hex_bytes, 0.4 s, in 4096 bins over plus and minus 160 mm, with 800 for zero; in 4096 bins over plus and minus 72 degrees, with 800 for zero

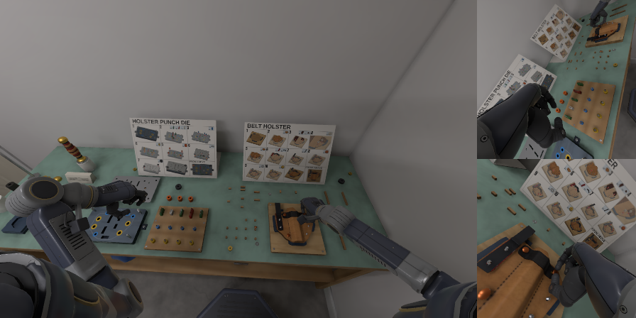R 283 730 332, 0 100 0, -9 0 100, 1, tips 18 34 106, 19 57 108, 6 44 64, -10 43 58, -22 41 52. L -338 537 265, 0 100 0, -67 0 -74, 10, tips 17 -29 107, 18 -65 108, 6 -44 74, -10 -40 66, -22 -39 59. Base. Head 3 48. Camera 769, 0 74 67, 100 0 0

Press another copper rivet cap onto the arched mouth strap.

8238107FC800800800FFF7FE8177FB8037E67F88007FF7F37F58037F47FA8127F3800800800800800800E3E800800800800800800800800800800800800800800800800800800800800
